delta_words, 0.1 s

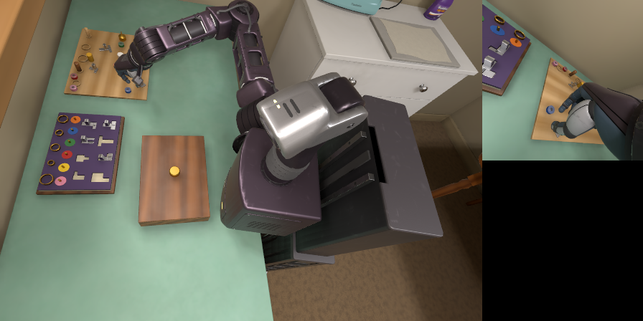R -198 625 554, 11 99 10, -94 6 34, 10, tips 12 24 104, 13 56 106, 5 37 63, -9 34 55, -18 33 50. Base. Camera 1490, 20 87 45, 97 -23 0

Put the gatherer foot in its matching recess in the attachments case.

R right 6 down 8 away 26 tipaway 2 cw 16 tipleft 1 open 1t500500500i500501501m500500500r500500500l501500499 B500500500
